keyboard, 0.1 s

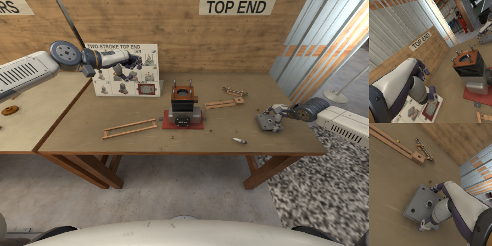R 450 534 455, 0 100 3, 3 -3 100, 96, tips 15 -12 123, 23 106 124, 6 106 125, -10 41 66, -21 39 60. L -199 298 514, 38 87 32, -67 50 -55, 20, tips 17 -22 106, 17 -71 108, 6 -43 74, -10 -40 66, -21 -39 59. Base. Head 0 50. Camera 566, 0 77 64, 100 0 0

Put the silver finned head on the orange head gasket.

R> f1
